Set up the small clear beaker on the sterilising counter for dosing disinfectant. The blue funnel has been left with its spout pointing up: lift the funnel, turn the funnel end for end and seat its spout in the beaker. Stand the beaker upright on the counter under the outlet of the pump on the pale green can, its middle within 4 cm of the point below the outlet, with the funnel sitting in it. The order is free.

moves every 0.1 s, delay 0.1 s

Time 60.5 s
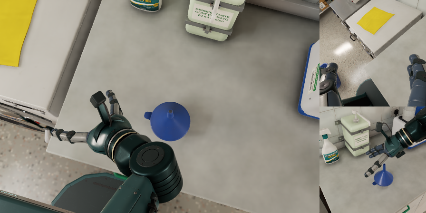C576 R466650284440562551576525560106t500436622i510562623m490562623e470596210

hold
R499500500t500497499i500503499m500503499
Rt500489494i500512494m500512494
Rt500479486i500522486m500522486
Rt500475480i500526480m500526480
R500500501t500480482i500521482m500521482
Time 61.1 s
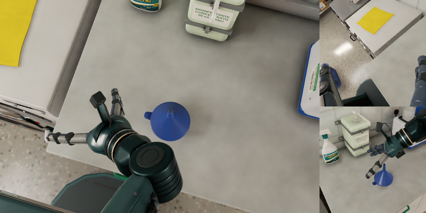C576 R466650284440562551576525560106t500418611i510581612m490581612e470596209

hold
Ri500505495m500505495
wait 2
R502503499
R507508497502501500500
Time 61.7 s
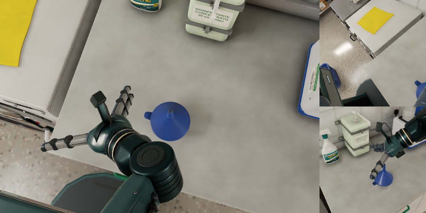C576 R466650284440562551576525560106t500407600i510593601m490593601e471596210

R516516495503502500500
R525525492505503501500
R531532490506503501500
R534536489507504501500
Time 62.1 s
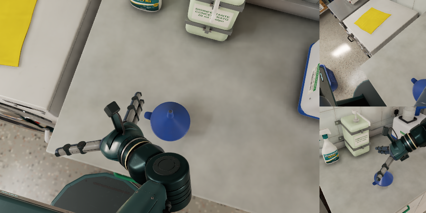C576 R475658281441559556578522559106t500407600i510593601m490593601e476597213

R534537490507504501500
R533538490508504501500
R533538490508504500500e541519514
R532538491508505500500e543523512
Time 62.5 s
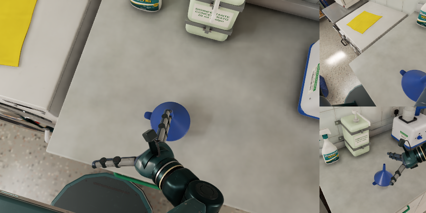C576 R489674276444550565581517556106t500407599i510593601m490593601e492604218

R531539493509505501500
R530540492509505501500
R529541492510505501500
R527542493511506501500
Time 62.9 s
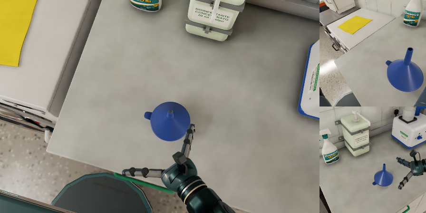C576 R503691273448540575584511553106t500407599i510593601m490593601e511620220

R525543496512507501500
R522544498512508501500
R517544501512507501500
R511542503512507502500
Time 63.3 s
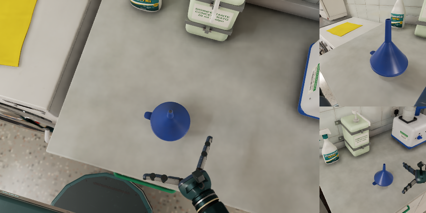C576 R514709271455524586589504546106t500407599i510593601m490593601e523644218

R506535504509506501500
R502525504505504501500
R499513502502502500500
R499505501
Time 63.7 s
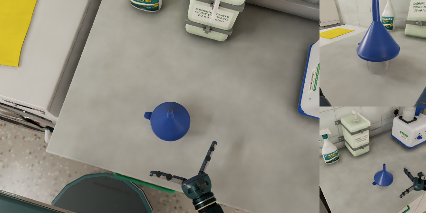C576 R517723272461512591592500540106t500407599i510593601m490593601e525660218

R499500500500500500500
hold
Rt500500501i500499501m500499501
R498500505501500499500t500509508i500490508m500490508
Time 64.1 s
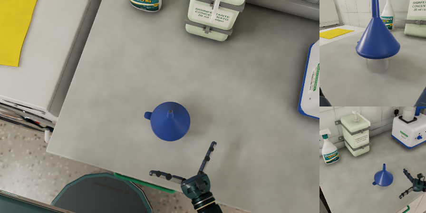C576 R517723272460512591592500540106t500407600i510593601m490593601e525660218

R497501510502500498500t500512510i500487510m500487510
R495501519504500497500t500511509i500488509m500488509
R493502527506499496500t500507506i500495504m500495504
R492502531506499495500t500498499i500498502m500498502
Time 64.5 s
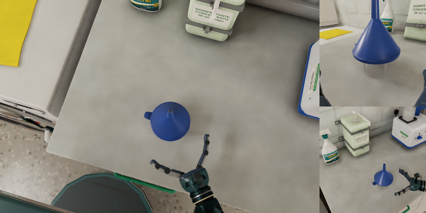C576 R515723280460508591591494540106t500419611i510579613m490579613e525663224

R491502529505500496500t500507504i500491505m500491505
R491501524503500498500t500501500i500499500m500499500
R491501520t500502502
R492501516i500503498m500503498
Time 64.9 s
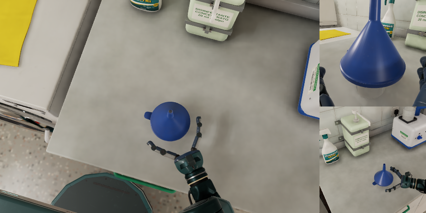C576 R512724291460505591591489540106t500421612i510576614m490576614e523665233

R493501511
R496500506
hold
hold
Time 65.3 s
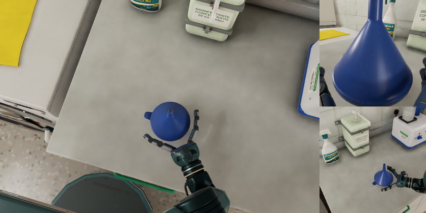C576 R511724294460506592591489540106t500421613i510577614m490577614e522665236

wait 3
R498499500
hold
hold
Rt500503502i500500501m500500501
Rt500511507i500491506m500491506
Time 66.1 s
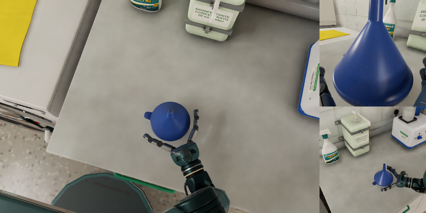C576 R511724294460506592591489540106t500422614i510578614m490578614e522665236

Rt500514509i500488508m500488508
Rt500513507i500486508m500486508
Rt500512504i500488505m500488505
Rt500510502i500488503m500488503
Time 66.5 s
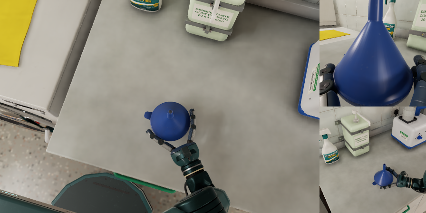C576 R511724294460506592591489540106t500438622i510562622m490564622e522665236

Rt500499499i500492501m500502499
Rt500492497i500494500
Rt500493498i500499500m500495502
Rt500502502i500496501m500488503
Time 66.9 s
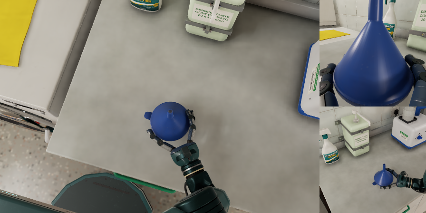C576 R511724294460506592591489540106t500433620i510555623m490565621e522665236

Rt500511505i500491501m500483503
Rt500513505i500490501m500486502
hold
Ri500494501
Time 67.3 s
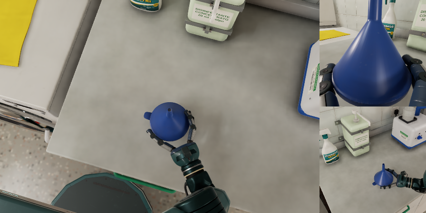C576 R511724294460506592591489540105t500436621i510551623m490559622e522665236

Rt500509504m500488503
Ri500493501m500487503
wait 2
R499496500
R498490500
R498479500499500501500
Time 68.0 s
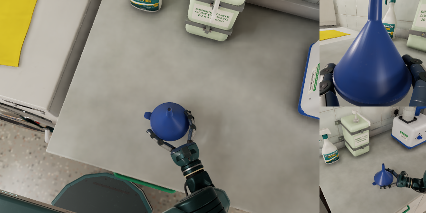C576 R511723294460506592591489540106t500435621i510551623m490559622e522663237

R499469500498500504500
R500464500495501513500
R499465500490502523500t500509503i500494501
R499468500486502533500
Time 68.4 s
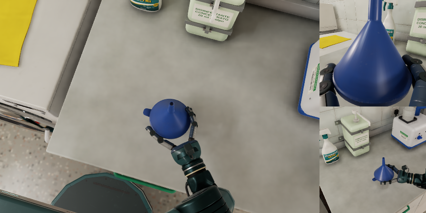C576 R511709294461506592592509539106t500435621i510551623m490559622e522649237

R499470500483502539500
R499472500482502542500
R499475500481502542500
R499478500481502542500
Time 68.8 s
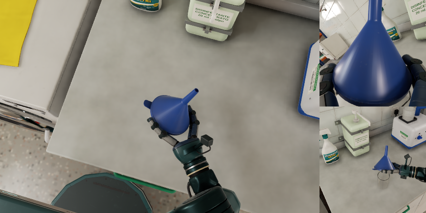C576 R511697294460506592569568526105t500436621i510551623m490559622e521637236

R499481500481503543500
R499483500481503543500
R499485499481502543500
R499487500481502542500
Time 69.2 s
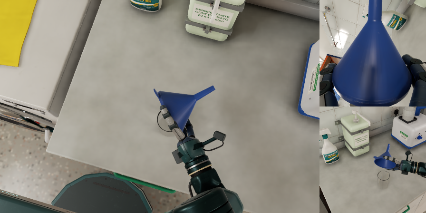C576 R511690294460506592522597503105t500436621i510551623m490559622e519631236

R499489500481502542500t500507503i500493501m500486503
R498490500481502543500
R498491500481502543500
R499493500482502543500
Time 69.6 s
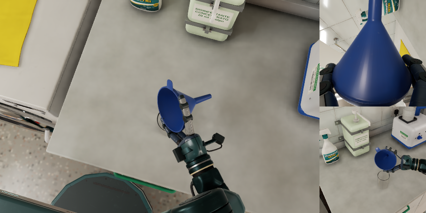C576 R510686294459505591460589477105t500435621i510551623m490558622e518627236

R499495499482502543500
R499497499483501542500
R499498500485501541500
R499498500488501534500
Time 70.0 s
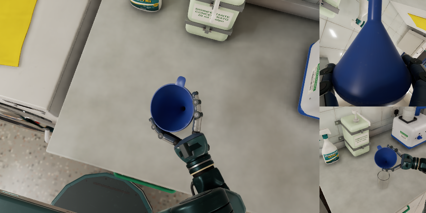C576 R511684294459501591414534461105t500435621i510551623m490558622e519628237

R499498500491501523500
R498499500495500513500
R498499500498500505500
hold
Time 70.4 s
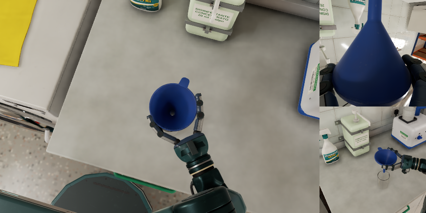C576 R510684294460500591409510460105t500435621i510551623m490558622e519628237

hold
R499501499
R499506499
R498512499
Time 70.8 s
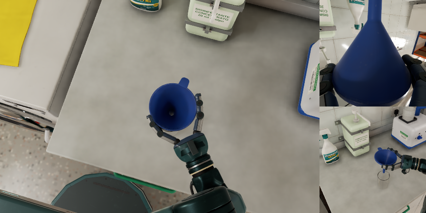C576 R511685294460500592409510460105t500435621i510551623m490558622e520629237

R498521500
R498528500500500501500
R498532499
R497533499501500500500
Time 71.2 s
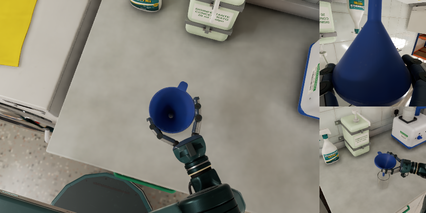C576 R510696294460499591409509460105t500435621i510551623m490558622e524640239

R497531499
R497527499
R498520499500501500500
R499514500
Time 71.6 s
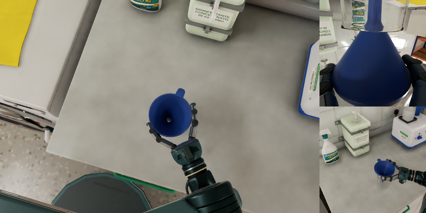C576 R510708294460498592409510460105t500435621i510551623m490558622e526652239

R499508500
R499504500
hold
R498500499
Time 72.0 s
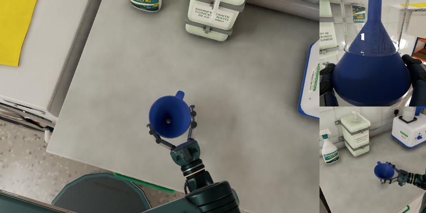C576 R510710294460498592409510461105t500435621i510551624m490558622e526654239

R498500499
hold
R499500500t500506502i500495501m500490502
Rt500502501i500498500m500497501
Rt500499500i500501500m500501500
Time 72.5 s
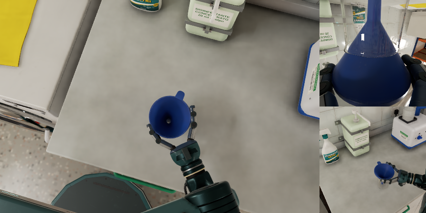C576 R510710294460498592409510461106t500433620i510551624m490558622e526654239

Rt500498500i500503500m500503500
Rt500498499i500504500m500503500
Rt500498498i500504500m500504500
Rt500494496i500514497m500509497
Rt500495496m500506498
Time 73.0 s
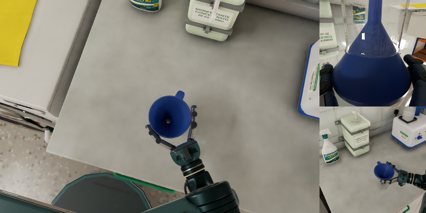C576 R510710294460498592409509461106t500429618i510558623m490565621e526654239

Rt500499499
Rt500504502
Rt500505503
hold
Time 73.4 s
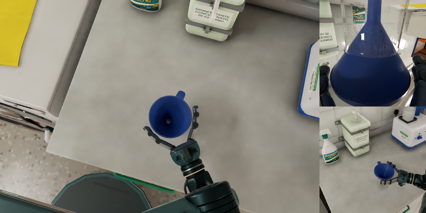C576 R510710294460498592409509461106t500429617i510567621m490568620e526654239

R499500499
R500503498497500501500t500501501
R501507497494500502500
R501512496491500502500
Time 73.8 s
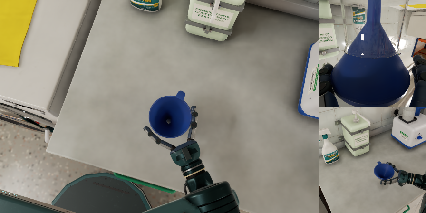C576 R510711293460500592408507460106t500431619i510567621m490568620e526654239

R501515495487500501500
R501516497485500498500
R500516500485500495500
R498515502486500494500
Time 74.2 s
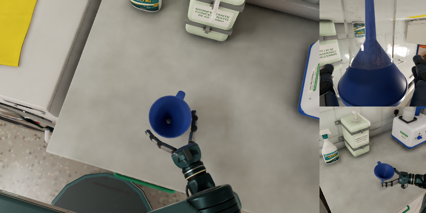C576 R511719292461520590408500460106t500431619i510567621m490568620e526651239

R497515503486500494500
R497515503489500495500
R498515503493500497500
R497512503497500498500
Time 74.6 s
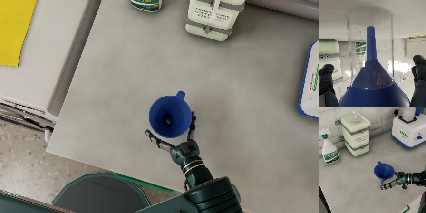C576 R510725293462535586408500460106t500431619i510567621m490568620e525649242

R498508502499500499500
hold
hold
hold
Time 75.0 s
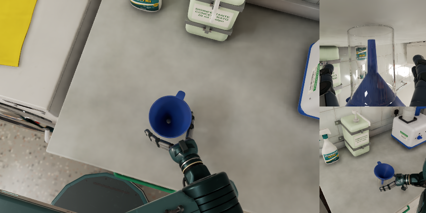C576 R510728294463537585408500460106t500431619i510567621m490568620e525650243

Rt500508503i500492502m500493503
Rt500512503i500489502m500489503
Ri500491502
Rt500506501i500487501m500489501
Rt500507500i500487501m500487501
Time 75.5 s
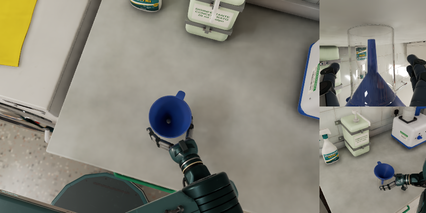C576 R510728294463537585408500460100t500443622i510557623m490558623e525650243

Rt500508500i500488500m500487500
Rt500508500i500488500m500488500
Rt500507500i500489500m500488500
Rt500506500i500489500m500488500
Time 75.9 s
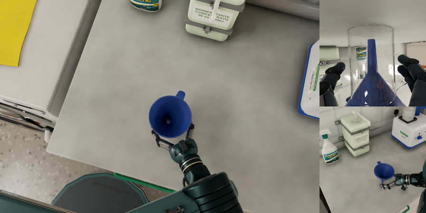C576 R510728294463537585408500460074t500452623i510540623m490541623e525650243

Rt500507500i500495500m500495500
Rt500508500i500502500m500495500
Rt500499500i500498500m500498500
Rt500504500i500492499m500493499
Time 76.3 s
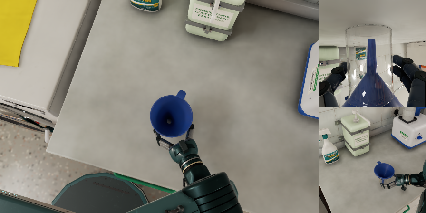C576 R510728294463537585408500460065t500457623i510537623m490537623e525650243

Rt500509500i500488499m500488499
Rt500513500i500489499m500488499
Rt500517499i500487499m500486499
R499497501
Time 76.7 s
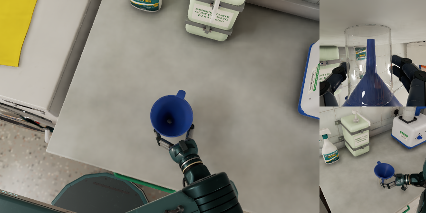C576 R510728294463537585408500460063t500456623i510533623m490534623e525650243

R500494502t500517499m500486498
R502489507500501500500t500516499i500487498
R505485514500503500500
R509486525500506500500
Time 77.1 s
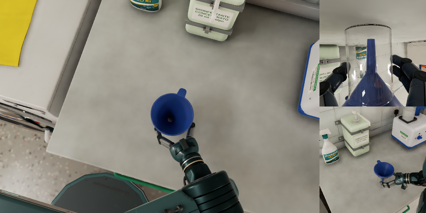C576 R511725296464537585408500461062t500457622i510534623m490534623e523646245

R514491535500511500500
R518496543500514500500
R520499547500515499500
R520500548500515499500
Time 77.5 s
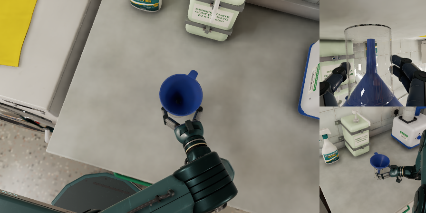C576 R518722312478538590403499476062t500457622i510533623m490534623e519645256

R520500548500516500500
R519502544500515500500
R516505538500513499500
R513508529500509499500
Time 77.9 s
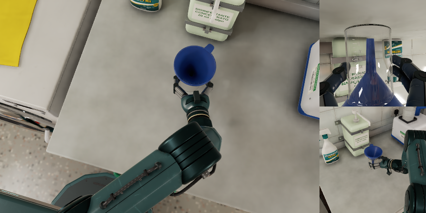C576 R528723332497538593400499497062t500457622i510533623m490534623e513648268

R508511518
R504511508500502500500
R501507502
R500503500
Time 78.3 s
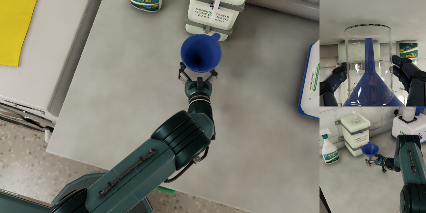C576 R531728339502538593400499503062t500457622i510533623m490534623e511654271

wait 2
R498500499
hold
Rt500508500i500493499m500493499
Rt500501500i500500501m500500501
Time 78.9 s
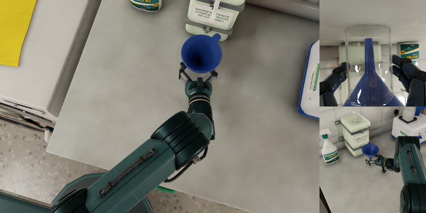C576 R531728339503538593400500503063t500456622i510533623m490534623e511654271

Rt500499500i500502500m500502500
Rt500498500i500503500m500503500
Rt500497500i500504500m500504500
Rt500493500i500511500m500510500
Rt500490500i500515500m500515500
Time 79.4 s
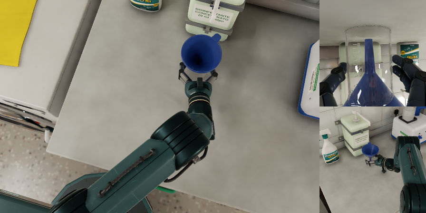C576 R531729339503538593400500503070t500453622i510537624m490538624e511654271

Rt500494500
Rt500499500
hold
hold
